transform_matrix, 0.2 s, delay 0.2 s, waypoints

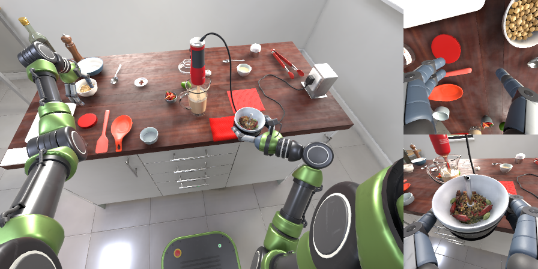R 478 -241 157, 91 23 -35, 25 -97 0, 99, tips 0 -58 145, 12 58 147, -12 58 147. L 783 414 113, 0 0 -100, 96 -30 0, 91, tips 0 55 146, 12 -53 147, -12 -53 147. Base. Head -9 56. Camera 104 -10 696, 55 -8 -83, -15 -99 0
right matrix: 0.340 0.247 0.907 0.478 0.088 -0.969 0.231 -0.241 0.936 0.002 -0.351 0.157; gripper: 0.099; thumb: 0.000 -0.058 0.145; index: 0.012 0.058 0.147; middle: -0.012 0.058 0.147
left matrix: 0.296 0.955 -0.003 0.783 0.955 -0.296 -0.001 0.414 -0.002 -0.003 -1.000 0.113; gripper: 0.091; thumb: 0.000 0.055 0.146; index: 0.012 -0.053 0.147; middle: -0.012 -0.053 0.147
base: 0.000 0.000 0.000
head: -0.149 0.979

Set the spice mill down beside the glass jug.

right matrix: 0.339 0.254 0.906 0.478 0.091 -0.967 0.237 -0.241 0.936 0.002 -0.351 0.157; gripper: 0.084; thumb: 0.000 -0.028 0.145; index: 0.012 0.034 0.148; middle: -0.012 0.036 0.148
left matrix: 0.296 0.955 -0.004 0.784 0.955 -0.296 -0.001 0.414 -0.002 -0.003 -1.000 0.113; index: 0.012 -0.052 0.147; middle: -0.012 -0.054 0.146
base: 0.052 0.031 -0.211
